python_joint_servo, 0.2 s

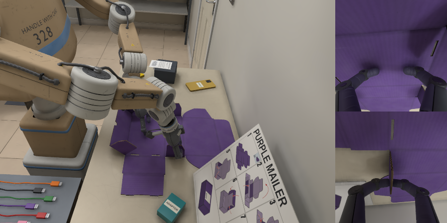R joints 75 12 -108 61 -47 -14 47, 525 -145 41, 34 11 -93, -3 99 10, 0, tips 0 -9 130, 0 5 130. L joints 68 -15 -111 56 -60 -23 71, 395 -3 4, 26 -2 -97, 0 100 -2, 49, tips 0 33 131, 0 -32 131. Torso joints 586. Base. Camera 450 -689 702, 2 75 -66, 100 2 6
right.servo_j([1.313, 0.204, -1.878, 1.061, -0.817, -0.251, 0.820])
right.gripper.move(0.000)
right.move_thumb(0.000, -0.009, 0.130)
right.move_index(0.000, 0.005, 0.130)
left.servo_j([1.193, -0.257, -1.939, 0.978, -1.042, -0.410, 1.237])
left.gripper.move(0.049)
left.move_thumb(0.000, 0.033, 0.131)
left.move_index(0.000, -0.032, 0.131)
torso.move(0.586)
base.move(0.000, 0.000, 0.000)

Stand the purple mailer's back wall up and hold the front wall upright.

right.servo_j([1.329, 0.248, -1.861, 1.172, -0.847, -0.300, 0.867])
right.move_thumb(0.000, 0.004, 0.121)
right.move_index(0.000, -0.015, 0.116)
left.servo_j([1.175, -0.240, -1.950, 0.986, -1.006, -0.412, 1.227])
left.gripper.move(0.057)
left.move_thumb(0.000, 0.042, 0.137)
left.move_index(0.000, -0.032, 0.132)
